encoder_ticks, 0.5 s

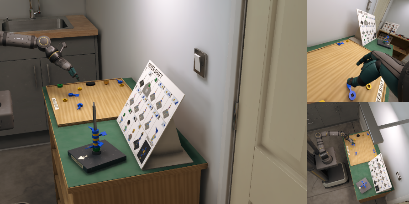R joints -101 72 -87 113 39 45 94, 479 146 112, 49 10 -87, 22 -98 1, 30, tips 12 10 105, 13 69 105, 5 36 62. Torso joints 507. Base. Camera 212 -1771 760, 30 87 -38, 94 -33 0
896,2863,1054,3338,2494,2557,3123,30,12,10,105,13,69,105,5,36,62,507,0,0,2048

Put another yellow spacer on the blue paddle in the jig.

914,2862,1168,3228,2527,2444,3059,30,12,10,105,13,69,105,5,36,62,507,0,0,2048
